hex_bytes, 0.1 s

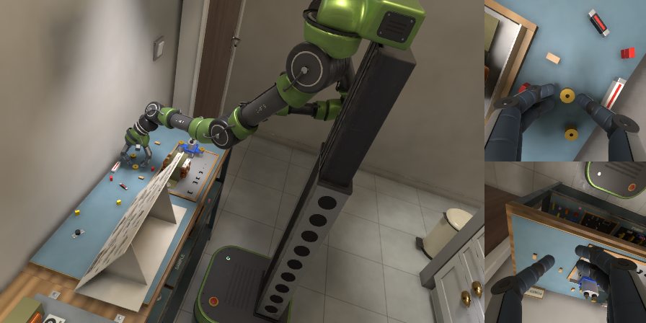R 166 879 1312, -33 94 9, 15 14 -98, 29, tips 0 -24 145, 12 22 146, -12 22 147. L -226 965 1081, 2 99 -14, -99 0 -15, 29, tips 0 24 145, 12 -22 146, -12 -23 146. Base. Camera 1021, 13 62 77, 98 -21 0

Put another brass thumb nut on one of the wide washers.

800800800800800800C538008008008008008008008008007EE80F829800800800C5F800800800800800800800800800800800800
